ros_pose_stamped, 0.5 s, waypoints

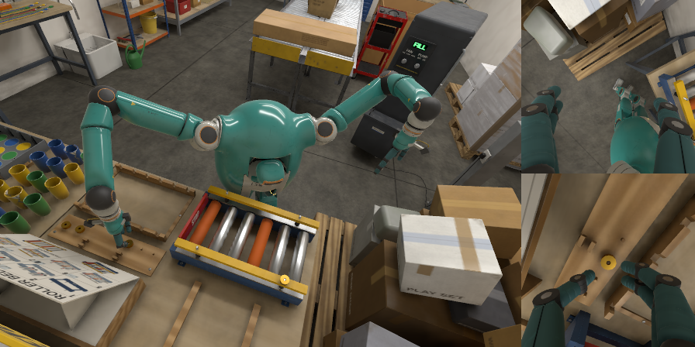R 275 -545 74, 0 1 -100, -100 -9 0, 36, tips 0 -27 145, 12 26 147, -12 26 146. L 253 418 337, 0 0 -100, 45 -89 0, 126, tips 0 75 145, 12 -74 147, -12 -74 147. Base. Camera 769 -264 930, -64 23 -73, 21 97 12
right_pose: {position: {x: 0.2750, y: -0.5453, z: 0.0735}, orientation: {x: -0.738, y: 0.674, z: 0.003, w: 0.005}}
right_gripper: {position: 0.0362}
right_thumb: {thumb_x: 0.0000, thumb_y: -0.0272, thumb_z: 0.1451}
right_index: {index_x: 0.0115, index_y: 0.0260, index_z: 0.1467}
right_middle: {middle_x: -0.0115, middle_y: 0.0263, middle_z: 0.1462}
left_pose: {position: {x: 0.2531, y: 0.4180, z: 0.3372}, orientation: {x: 0.973, y: 0.230, z: 0.000, w: 0.001}}
left_gripper: {position: 0.1261}
left_thumb: {thumb_x: 0.0000, thumb_y: 0.0751, thumb_z: 0.1454}
left_index: {index_x: 0.0115, index_y: -0.0741, index_z: 0.1465}
left_middle: {middle_x: -0.0115, middle_y: -0.0741, middle_z: 0.1465}
base: {forward: 0.0000, left: 0.0000, turn_left: 0.000}

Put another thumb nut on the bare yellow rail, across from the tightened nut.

right_pose: {position: {x: 0.2756, y: -0.5465, z: 0.0382}, orientation: {x: -0.738, y: 0.674, z: 0.005, w: 0.001}}
right_gripper: {position: 0.0323}
right_thumb: {thumb_x: 0.0000, thumb_y: -0.0242, thumb_z: 0.1451}
right_index: {index_x: 0.0115, index_y: 0.0210, index_z: 0.1467}
right_middle: {middle_x: -0.0115, middle_y: 0.0233, middle_z: 0.1462}
left_pose: {position: {x: 0.2532, y: 0.4180, z: 0.3371}, orientation: {x: 0.973, y: 0.230, z: 0.000, w: 0.001}}
base: {forward: -0.0001, left: 0.0000, turn_left: 0.000}
